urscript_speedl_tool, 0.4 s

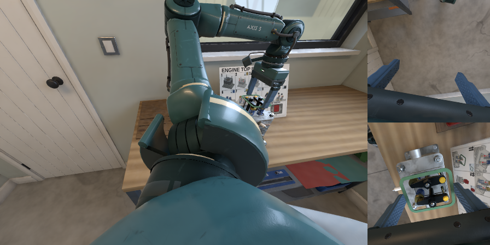R 291 238 436, -1 100 1, -16 -1 99, 94. L -459 230 -36, 0 100 0, -22 0 -98, 110. Base. Head -77 40. Camera 455, 0 64 77, 100 0 0

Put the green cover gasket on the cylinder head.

speedl(in_tool([0.000, -0.001, 0.074, 0.00, 0.00, 0.00]), a=5) # right
rq_move(54) # right
speedl(in_tool([0.000, 0.000, 0.000, 0.00, 0.00, 0.00]), a=5) # left
rq_move(0) # left
set_base([0.000, 0.000, 0.000])
set_head([0.00, 0.00])
